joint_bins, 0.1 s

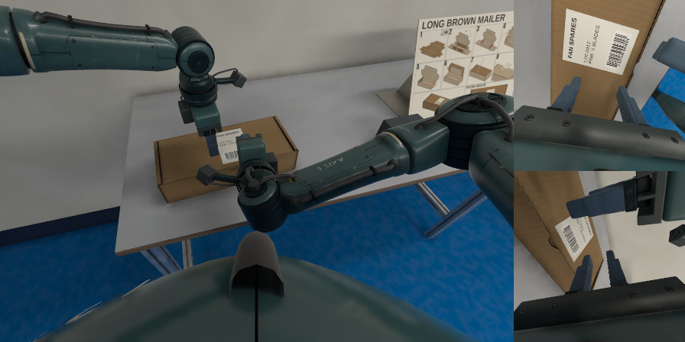R joints 80 15 -110 116 0 -91 15, 483 23 141, 94 15 -32, 31 8 95, 24. L joints 103 25 -113 88 99 -72 -11, 516 110 126, 8 1 -100, -94 -33 -8, 60. Torso joints 378. Base. Head 0 50. Camera 106 1 501, 64 0 -77, 0 -100 0

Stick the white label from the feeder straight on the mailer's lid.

135 143 133 128 148 147 116 139 131 142 128 138 126 126 125 138 128 128 128 128 128 128
